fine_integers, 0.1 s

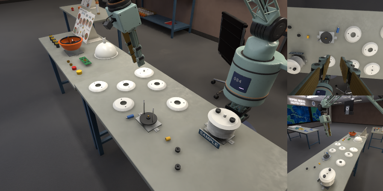R 850 -167 339, -27 4 -96, -8 -100 -2, 36. Camera 1276 478 729, -46 -64 -61, -81 58 -1
84962,-16683,33921,-30805,1266,4250,3579

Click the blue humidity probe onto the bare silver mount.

88324,-16620,30721,-30612,1666,5017,3577
